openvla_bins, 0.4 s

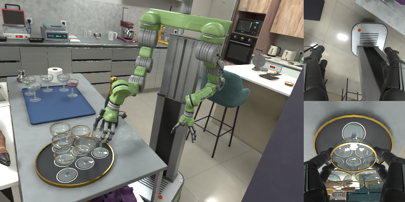R -253 167 1038, -42 88 22, 50 43 -75, 83, tips 19 -51 147, 18 48 147, -18 45 147, -18 -50 147. L 207 225 1359, -14 90 42, -86 -32 40, 126, tips 18 74 147, 18 -74 147, -18 -74 147, -18 74 147. Base. Camera 744, 14 -90 -42

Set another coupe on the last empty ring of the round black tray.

127 130 129 128 128 128 180 128 119 128 127 144 129 127 142 129 127 111 129 128 128 128 128 128 128 255 128 128 128 128 128 128 128 128 128 128 128 128 128 128 128
